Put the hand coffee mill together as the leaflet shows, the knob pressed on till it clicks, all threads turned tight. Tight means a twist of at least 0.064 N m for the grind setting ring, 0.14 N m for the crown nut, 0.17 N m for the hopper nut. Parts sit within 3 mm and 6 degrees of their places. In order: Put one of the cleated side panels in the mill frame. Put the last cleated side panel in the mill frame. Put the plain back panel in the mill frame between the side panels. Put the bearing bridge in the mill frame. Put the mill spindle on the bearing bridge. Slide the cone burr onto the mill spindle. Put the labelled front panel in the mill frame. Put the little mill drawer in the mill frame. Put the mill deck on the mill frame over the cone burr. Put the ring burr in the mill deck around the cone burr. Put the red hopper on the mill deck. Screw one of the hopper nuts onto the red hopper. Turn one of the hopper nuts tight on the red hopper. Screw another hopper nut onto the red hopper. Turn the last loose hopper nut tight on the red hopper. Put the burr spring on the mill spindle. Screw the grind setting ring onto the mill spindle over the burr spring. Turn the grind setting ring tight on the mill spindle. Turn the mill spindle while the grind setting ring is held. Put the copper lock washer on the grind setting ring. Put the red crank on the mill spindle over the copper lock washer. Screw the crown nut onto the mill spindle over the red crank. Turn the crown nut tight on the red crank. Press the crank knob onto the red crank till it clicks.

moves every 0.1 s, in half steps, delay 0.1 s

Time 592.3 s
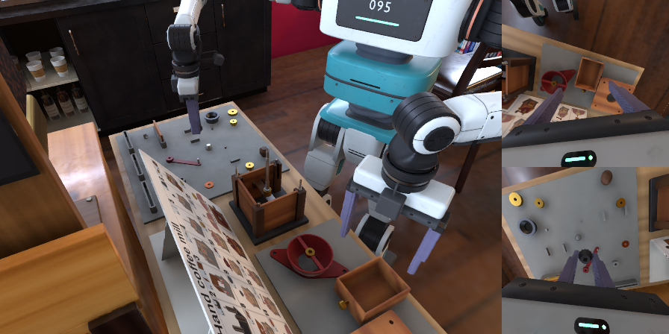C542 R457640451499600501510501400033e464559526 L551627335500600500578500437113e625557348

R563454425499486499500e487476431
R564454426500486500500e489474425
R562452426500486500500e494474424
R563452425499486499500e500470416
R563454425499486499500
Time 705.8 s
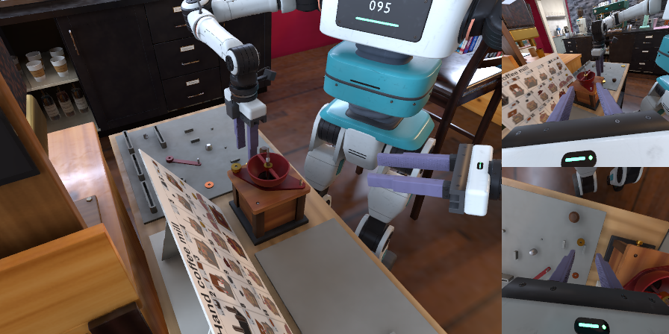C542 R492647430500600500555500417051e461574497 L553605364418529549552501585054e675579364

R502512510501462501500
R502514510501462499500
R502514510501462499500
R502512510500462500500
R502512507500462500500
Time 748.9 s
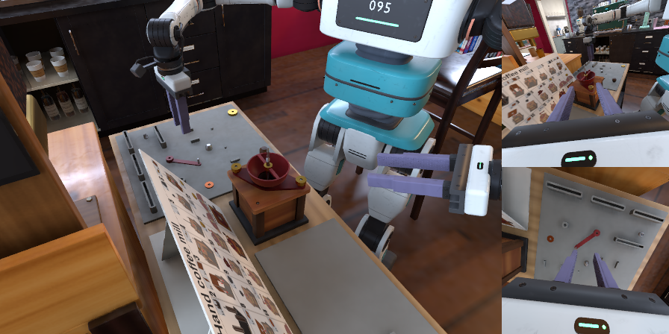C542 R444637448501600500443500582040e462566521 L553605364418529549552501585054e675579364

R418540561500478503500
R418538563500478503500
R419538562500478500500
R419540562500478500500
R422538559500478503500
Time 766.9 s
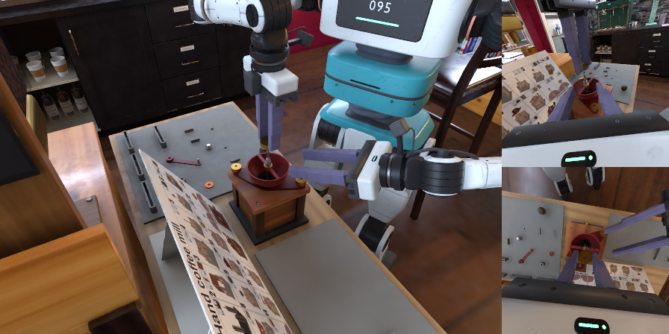C542 R506611393501600500545500411035e472557459 L520617384418529549551500586054e650595358

R500524500
R500520500
R500512500
R500506500
hold
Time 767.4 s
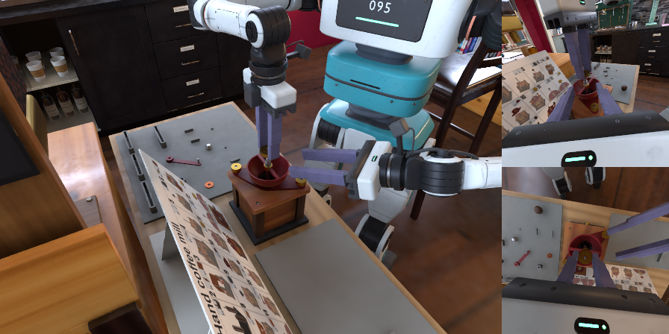C542 R506617393501600500545499411035e472560460 L520617384418529549551500586054e650595358

hold
hold
R500508500
R500516500
R500518500
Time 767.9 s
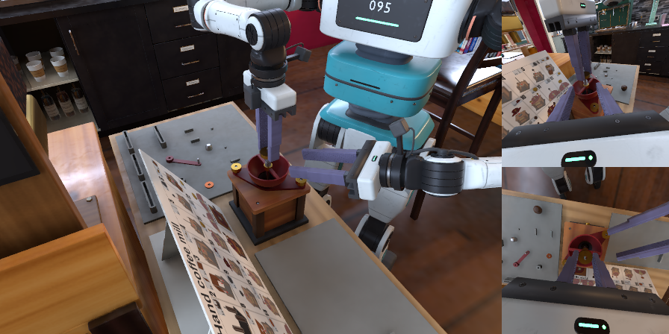C542 R506619393501600500545499411035e472561460 L520617384418529549551500586054e650595358

R500514500
R500510500
R500508500
hold
R500504500
hold
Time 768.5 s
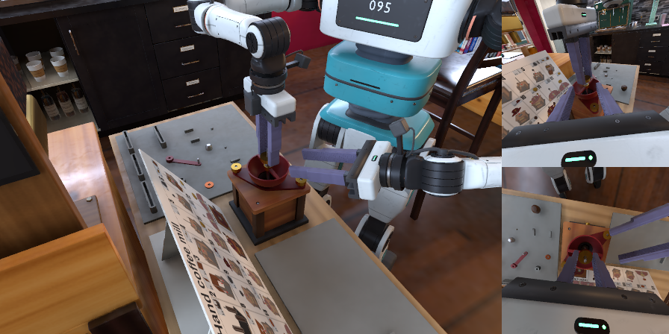C542 R506621393501600500545499411035e472562460 L520617384418529549551501586054e650595358

hold
R500504500500544500500
R500504500500588500500
R500504500500604500500
R500504500501606499500
R500504500501606499500
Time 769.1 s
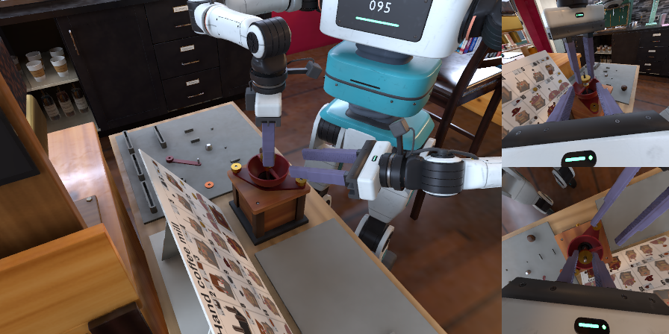C542 R506621393501600499484499401035e472562460 L520617384418529549551500586054e650595358

R500504500501606499500
R500504503501606499500
R500504503501606499500
R501504501503606500500
R501504501503608500500
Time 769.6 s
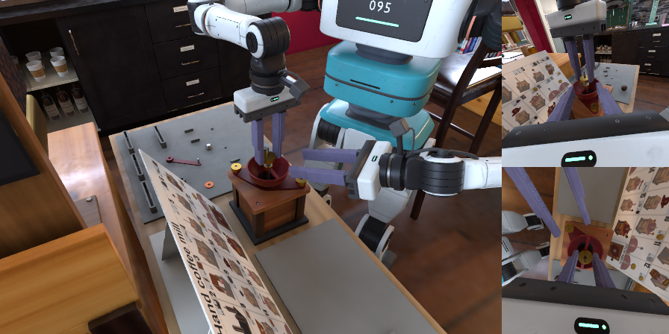C542 R505621393501600499408500461035e471563460 L520617384418529549551500586054e650595358

R501504501501608499500e499494501
R500504503501606499500 Le498492496
R503504503503606497500
R501504501501606499500
R501504501501606499500
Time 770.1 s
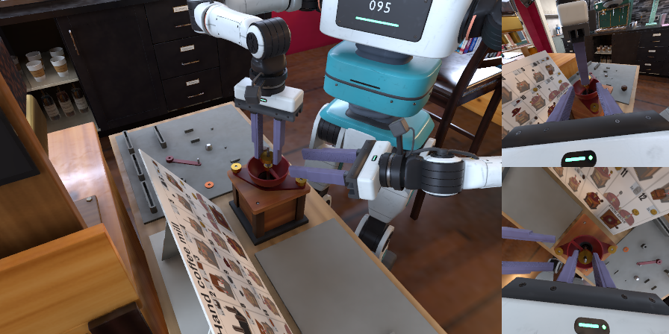C542 R505622393500600500418500557035e472562460 L520617384418529549551501586054e650594358

R501504501501606499500
R503504500501606499500
R503504500501606499500
R501504501501606499500
R501504501500606500500
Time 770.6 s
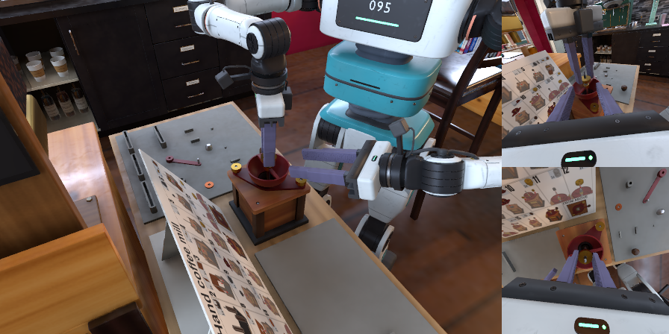C542 R505622393500600500504500600035e472562460 L520617384418529549551500586054e650594358

R501504501500606500500
R503504500501598499500
R501504499501562499500
hold
hold
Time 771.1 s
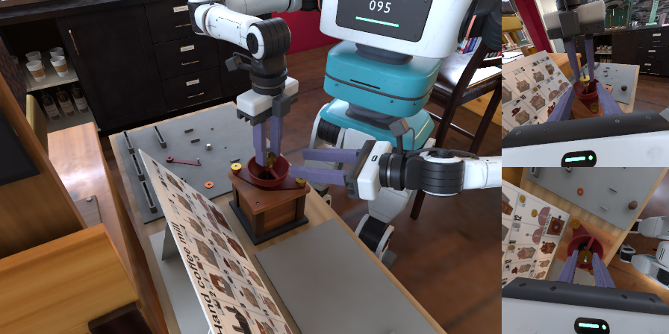C542 R505622393500600500573500568035e472563460 L520617384418529549551500586054e651594358

R501504501
hold
R501504501500500500510
R501504501500500500506
hold
hold
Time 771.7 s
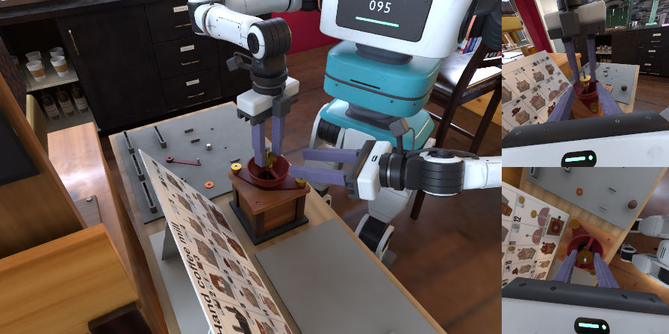C542 R506622393500600500573500568045e472563460 L520617384418529549551500586054e651594358

R500500500501492499500
R500498500500454500500
R501498499500414500500
R500498500500396500500
R500498500499390499500
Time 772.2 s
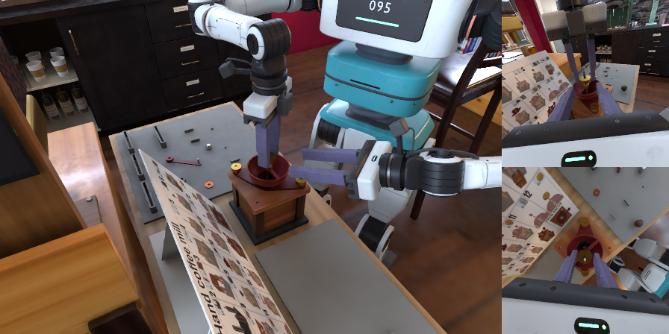C542 R506622393501600500537500593041e472563460 L520617384418529549551500586054e650594358

R500498500497390500500
R500500500499392501500
R499500499499392501500
R499500499500390500500
R500500500500390500500
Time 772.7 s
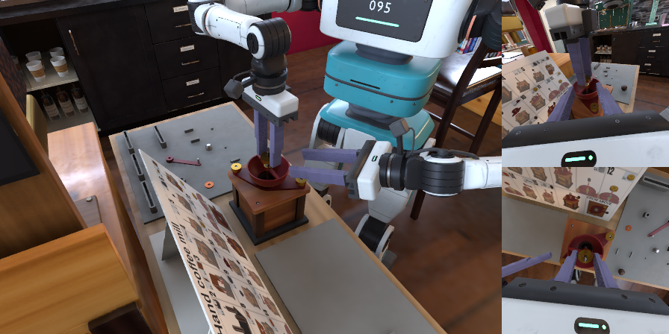C542 R506622393501600500438501578041e472563460 L520617384418529549551500586054e651594358

R501500501500392500500
R500500500500392500500
R500500500499390499500
R500500500497390500500
R500500500499392501500
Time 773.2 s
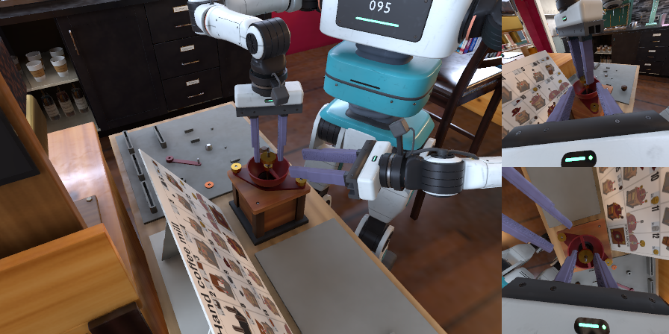C542 R506622393501600500401501485041e472563460 L520617384418529549551500586054e651594358

R500500500500392500500
R500500500500392500500
R500502500500392500500
R500500500500390500500
R500500500500390500500
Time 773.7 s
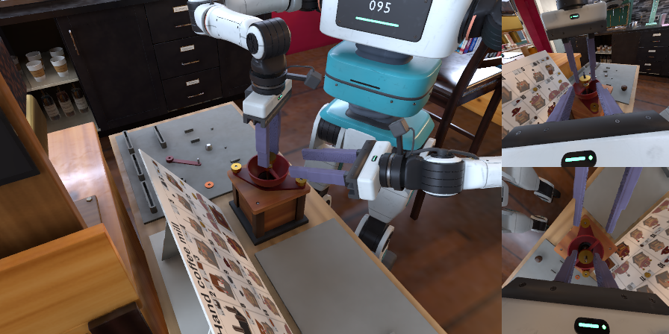C542 R506622393501600500463500407041e472563460 L520617384418529549551500586054e651594358

R500500500499392501500
R500500500499392501500
R500500500500390500500
R500500500500390500500
R500500500500392500500
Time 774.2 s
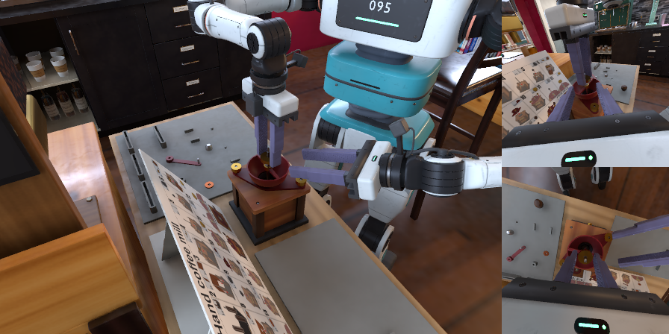C542 R506622393500600500562499422041e472562460 L520617384418529549551500586054e651594358

R500500500500392500500
R500500500500392500500
R500500500500390500500
R500500500499398501500
R500500500499438501500
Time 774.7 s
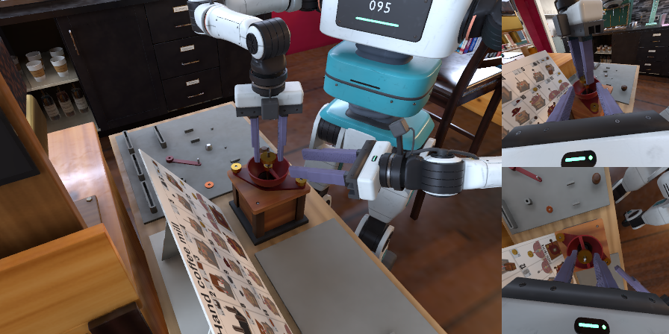C542 R506622393501600500599499514041e472562460 L520617384418529549551500586054e651594358

R500500500500480500500
hold
R500500500500500500460
hold
hold
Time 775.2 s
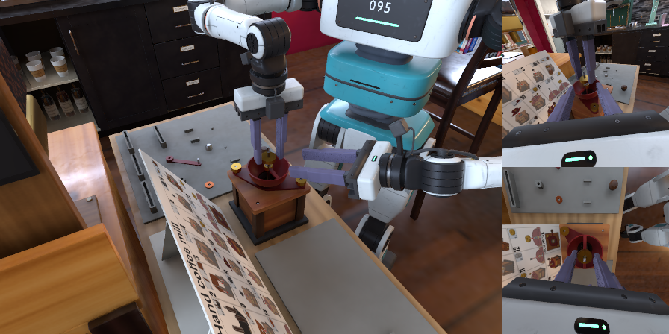C542 R506622393501600500595499531040e472562460 L520617384418529549551500586054e651594358

hold
R500500500500508500500
R500502500500544500500
R500502500500582500500
R500504500501598499500
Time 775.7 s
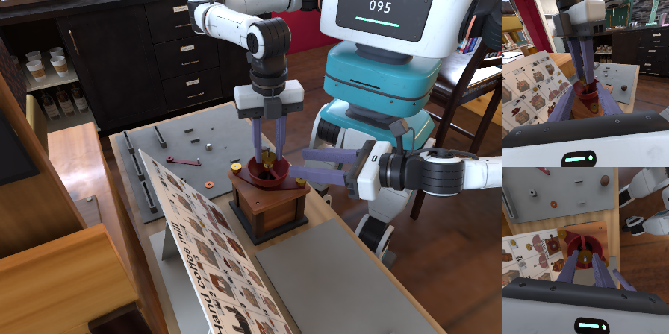C542 R506622393500600500600500508035e472562460 L520617384418529549551500586054e651594358

R500504500501600499500
R500504500501602499500
R500504500501602499500
R500504503501602499500
R500504503501602499500e499496501
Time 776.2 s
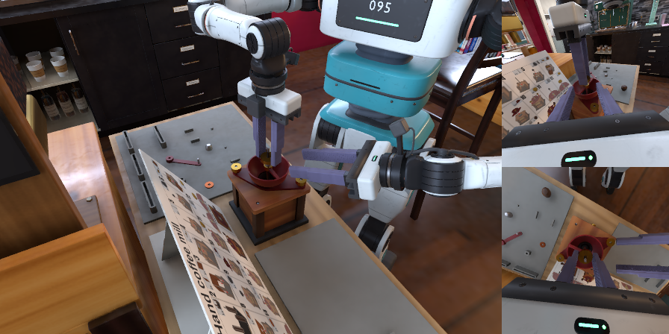C542 R506622393501600499563499423035e472563460 L520617384418529549551500586054e651594358

R501504501503602500500
R500504500503602500500
R500504503501602499500
R500504503501602499500
R500504503501600499500
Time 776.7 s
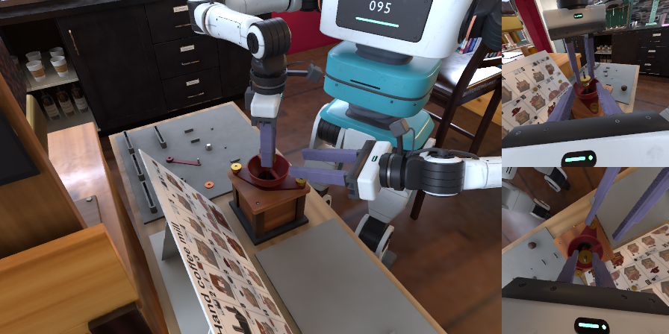C542 R506622393500600499471499404035e471562460 L520617384418529549551500586054e650594358

R501504501503600497500
R501504501503602497500
R503504503503602497500
R503504503503602497500
R503504503503602497500
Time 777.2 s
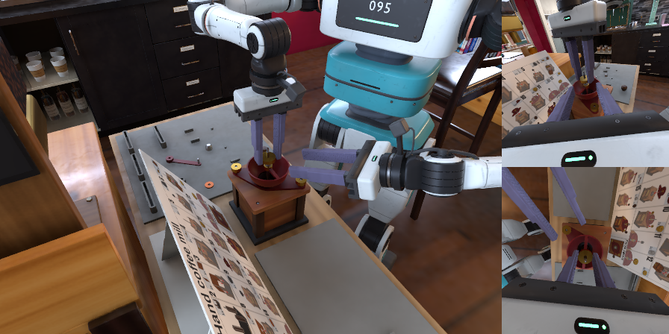C542 R505622393500600499405499470035e472563460 L520617384418529549551500586054e650594358

R503504503503602497500
R504504501503602497500
R504504501500602497500
R504504501500600497500
R503504500500600497500
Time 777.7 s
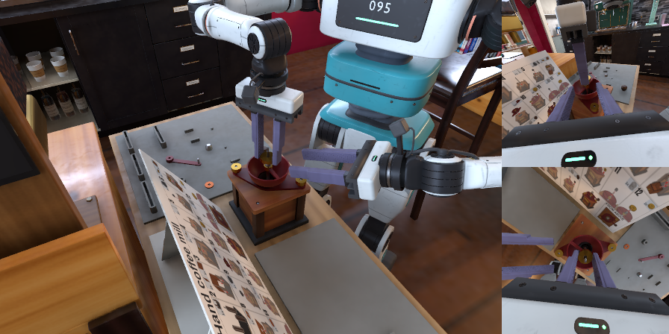C542 R505622393499600499422500563035e472563460 L520617384418529549551500586054e650594358

R503504500500602497500
R503504500500602497500
R503504500500602497500
R501504499500602497500
R501504499501602499500
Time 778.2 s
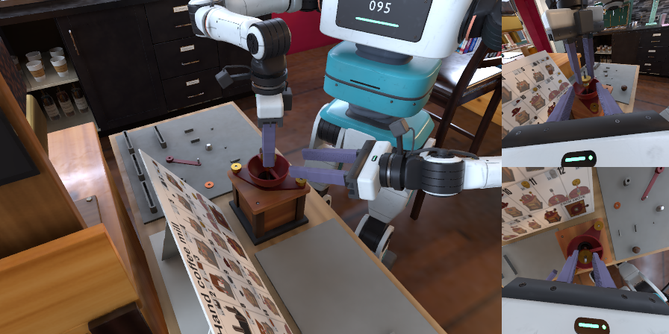C542 R505622393500600500508500600035e472564460 L520617384418529549551500586054e651594358

R501504499500602500500
R500504500500594500500e499494501
R500504500500558500500
R500504500500520500500
hold
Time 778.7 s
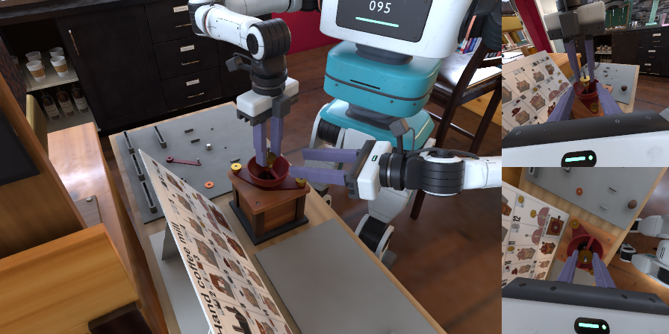C542 R506622393500600500574500567035e472563460 L520617384418529549551500586054e651594358

hold
R500504500500498500510
R500504500500498500506
hold
hold
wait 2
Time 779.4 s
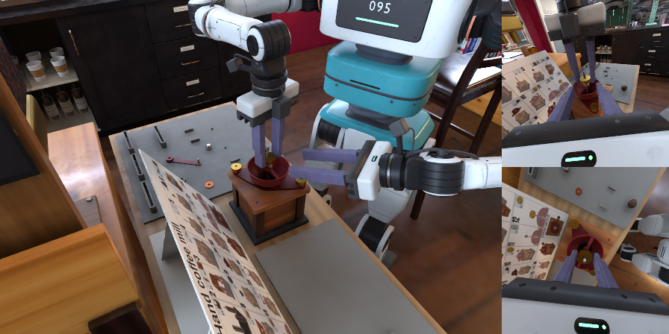C542 R506623393500600500574500567041e472564460 L520617384418529549551500586054e651594358

R500500500500478500500
R500498500500436500500
R500498500499406499500
R500498500499398499500
R500498500500398500500
